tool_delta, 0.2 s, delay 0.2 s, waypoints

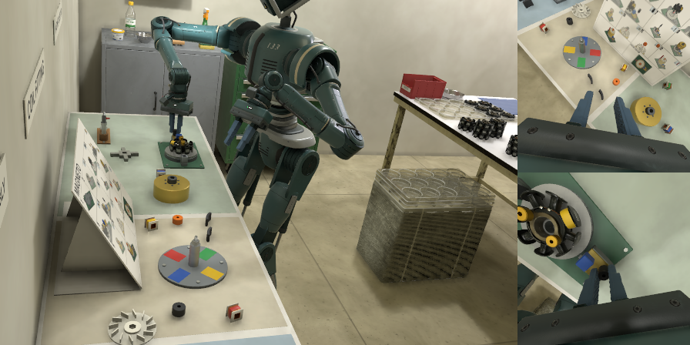R -218 733 1845, 0 100 0, -97 0 24, 17. L 8 556 1353, -39 78 -49, -78 -1 62, 36. Base. Camera 1649, 6 42 90, 99 -14 0

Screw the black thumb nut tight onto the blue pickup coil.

R500499500500500606483 L500500500500501501500 B500500500
